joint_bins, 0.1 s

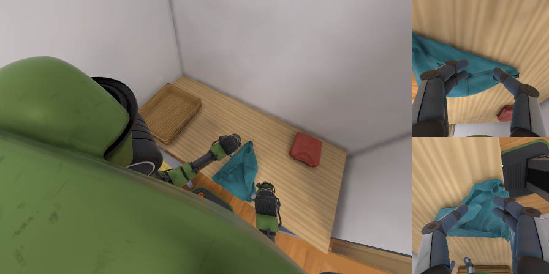R joints -25 -36 126 -26 -53 -134, 307 -155 102, 9 7 -99, -98 18 -8, 44, tips 0 -31 145, 12 30 146, -12 30 147. L joints -25 -11 111 -18 -58 -144, 450 69 111, 10 -12 -99, 99 8 9, 44, tips 0 31 145, 12 -30 146, -12 -30 147. Torso joints 738. Base. Camera 84 34 924, 38 25 -89, 55 -84 0

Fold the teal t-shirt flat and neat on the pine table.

129 131 130 130 121 129 88 128 128 128 128 128 128 128 128 128 131 138 121 131 125 124 89 128 128 128 128 128 128 128 128 128 128 128 128 128
